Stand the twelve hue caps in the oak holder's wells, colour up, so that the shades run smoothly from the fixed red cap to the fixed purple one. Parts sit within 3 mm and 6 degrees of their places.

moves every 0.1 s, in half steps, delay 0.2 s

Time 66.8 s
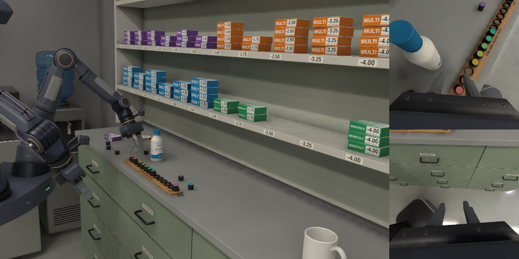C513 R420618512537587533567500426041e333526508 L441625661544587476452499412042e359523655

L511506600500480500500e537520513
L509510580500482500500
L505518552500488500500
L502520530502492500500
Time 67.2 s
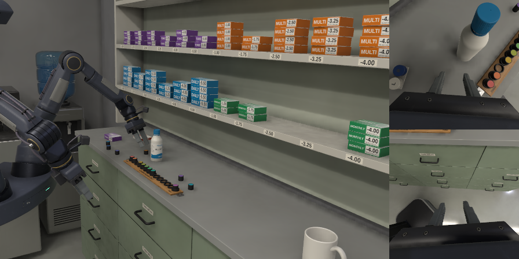C513 R420618512537587533567500426041e333526508 L443625684546587484467500405042e365526658

L501514512502496500500
L498504502
hold
hold
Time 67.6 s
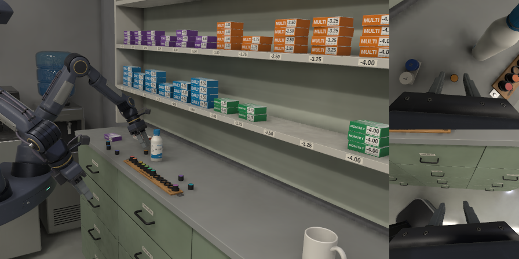C513 R420618512537587533567500426041e333526508 L444629692547587487474500404042e370529660

hold
hold
L498498498
L500498498
L500498498
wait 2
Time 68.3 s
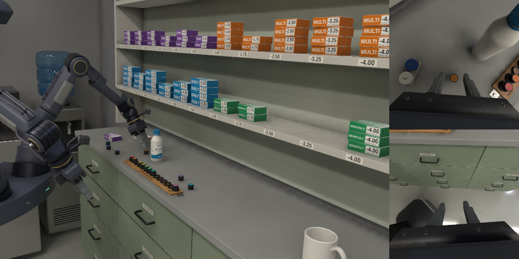C513 R420618512537587533567500426041e333526508 L444629692547587487474500404042e370529659

hold
L496510501
L496520501
L498526500
L498524500500500500467
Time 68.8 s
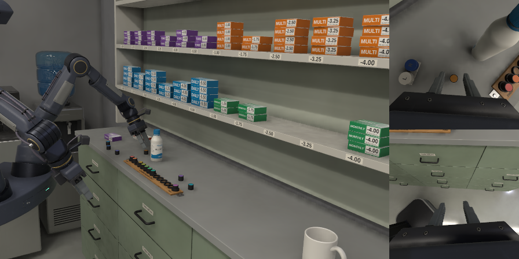C513 R420618512537587533567500426041e333526508 L444630692547587487474500404042e370529660

L498518500
L498508500
L498504500
hold
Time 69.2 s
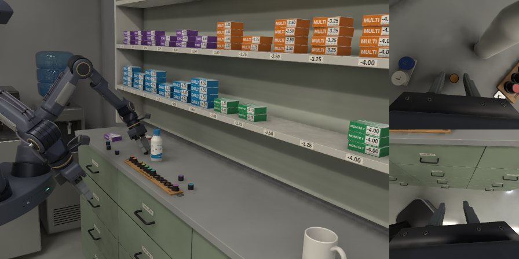C513 R420618512537587533567500426041e333526508 L444635692547587487474500404039e373531661

hold
hold
hold
L497478497
L498456490500504500500
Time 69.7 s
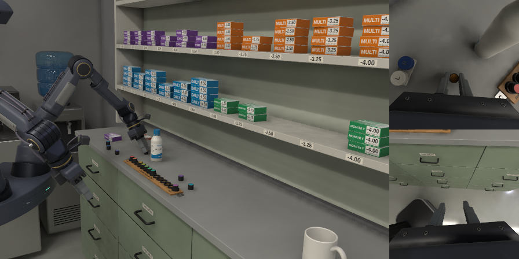C513 R420618512537587533567500426041e333526508 L444635692547587487474500404021e373531661

L495440468500514500500
L494440442500522500500
L493456418500528500500
L490478406500528500500
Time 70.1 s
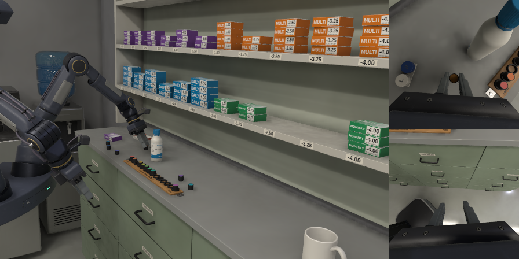C513 R420618512537587533567500426041e333526508 L444627688546587485468500405021e369528659

L489494402498528500500
L491498398500528500500
L491500400500528500500
L489502402500528500500
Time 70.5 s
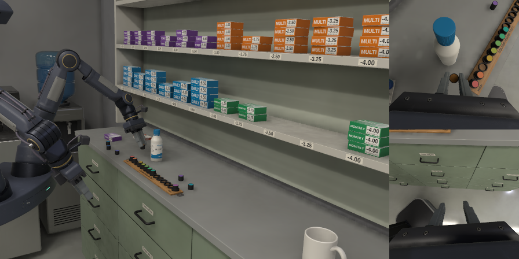C513 R420618512537587533567500426041e333526508 L442622668542587476450500414021e361524656

L490506416498524500500
L492512434498520500500
L495518458500514500500
L495518478500508500500
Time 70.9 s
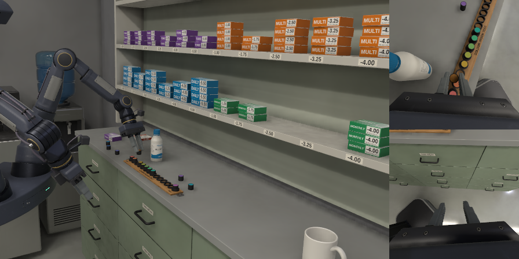C513 R420618512537587533567500426041e333526508 L440624649537587468435500424021e360523653

L496512491
hold
hold
hold
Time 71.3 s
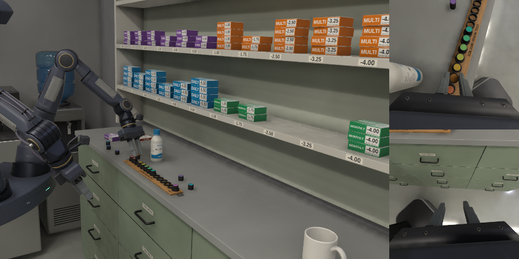C513 R420618512537587533567500426041e333526508 L440627645535588466431500428021e362524652

hold
L498510500
L498522500
L498528500
L498522500500502500521
L498516500
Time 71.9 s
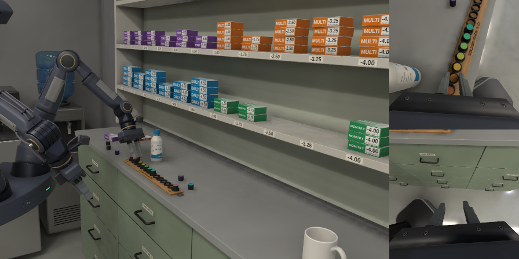C513 R420618512537587533567500426041e333526508 L440630645535588467431500428021e363524652

L498512500
hold
L498500500
hold
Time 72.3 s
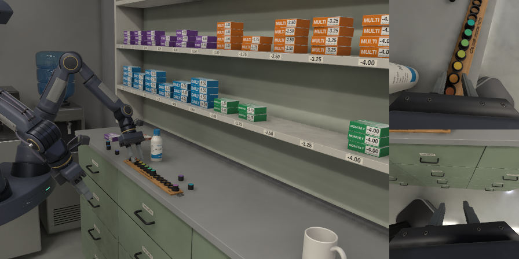C513 R420618512537587533567500426041e333526508 L440634645534588466430500428041e366526652

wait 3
L493478506500498498500
L487458515500496498500
L468454540500488498500
L452464563498482498500
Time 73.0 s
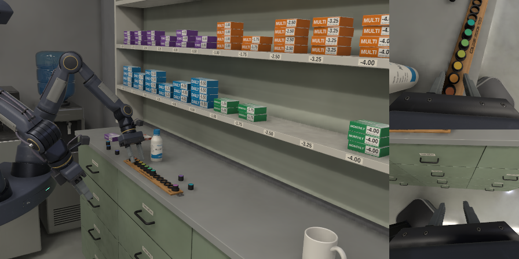C513 R420618512537587533567500426041e333526508 L440632645535587466431500428042e365525652

L439478580497478497500
L438492583497478497500
L438500583497478497500
L438500585500478498500
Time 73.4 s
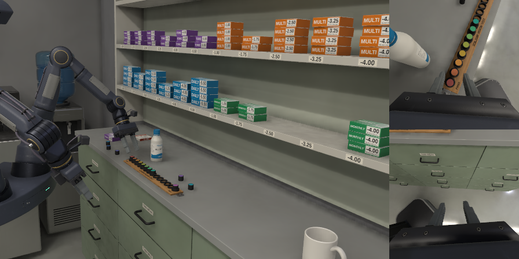C513 R420618512537587533567500426041e333526508 L431625656540586469439500421042e351521659

L436500583500478498500
L437502581498480498500
L444508571498482498500
L457514558500484498500
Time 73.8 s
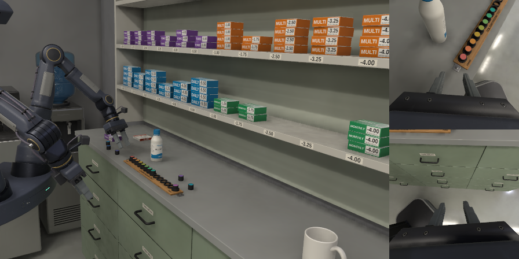C513 R420618512537587533567500426041e333526508 L419625674547585475452500412042e338521668

L471518537500488498500
L484520522500492498500
hold
L497506503
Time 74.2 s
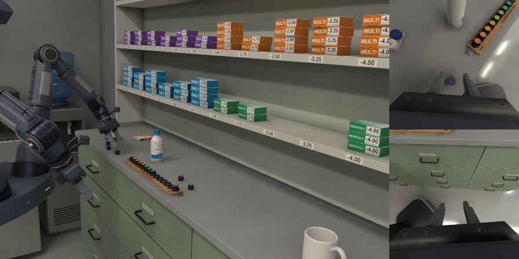C513 R420618512537587533567500426041e333526508 L410627686551584479463500407042e333521671

hold
hold
L498508500
L500520500e545500482
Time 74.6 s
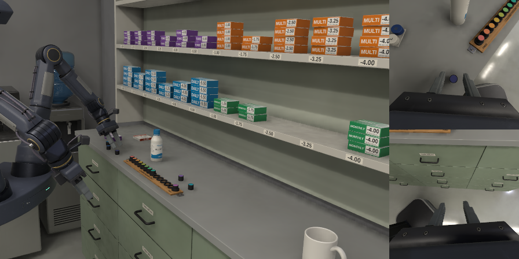C513 R420618512537587533567500426041e333526508 L409629687551584480464500407042e336521670

L500526500e555502480
L500524500500500500468
L498516500
L496510501
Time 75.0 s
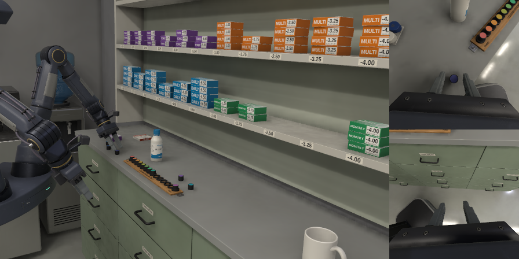C513 R420618512537587533567500426041e333526508 L409633687551584480464500407042e343521668

hold
L498500500
hold
hold
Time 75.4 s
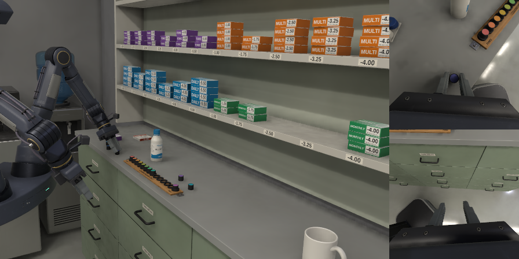C513 R420618512537587533567500426041e333526508 L409635687551584480464500407021e347522667

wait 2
L503476495500502500500
L509454486500504500500
L527442464500510500500
L545446441500516500500
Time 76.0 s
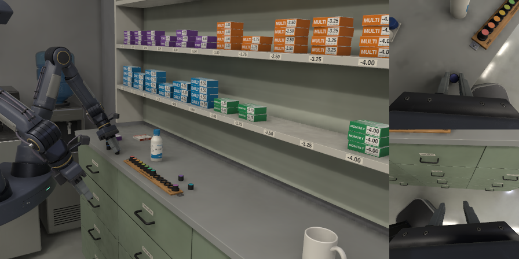C513 R420618512537587533567500426041e333526508 L409634687551584480464500407020e345522667

L561460424500520500500
L564476417500520500500
L566488414500518500500
L568492414500520498500
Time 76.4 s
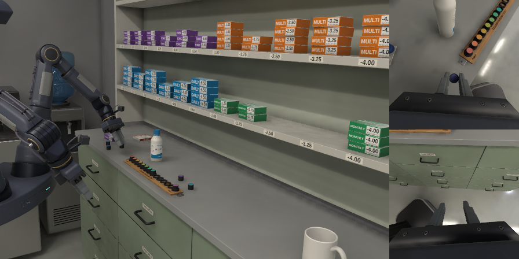C513 R420617512537587533567500426041e333526508 L418623676548584475454500411020e337521668

L567496412500520498500
L565498413500518498500
L565498413500518498500
L564498415500518498500
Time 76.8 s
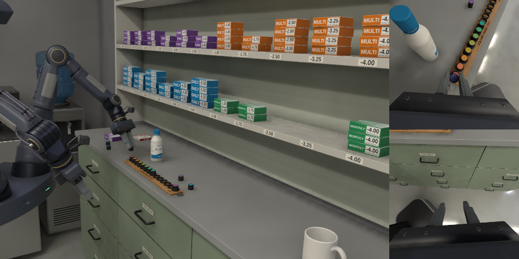C513 R420618512537587533567500426041e333526508 L432622658544584469443500418020e350521658

L562498415498518500500
L561498413498518500500
L561498411500518498500
L561498409500518498500
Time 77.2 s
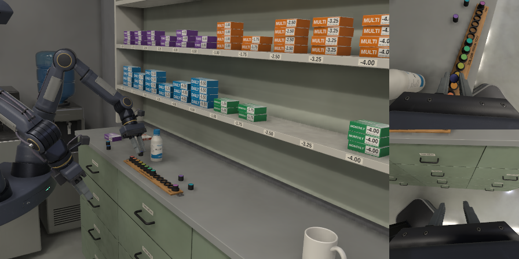C513 R420618512537587533567500426041e333526508 L445622640540584464433500426020e362524648

L559498410500516498500
L555498411500510500500
L554498407e540534436
L552498409500502498500e535536435
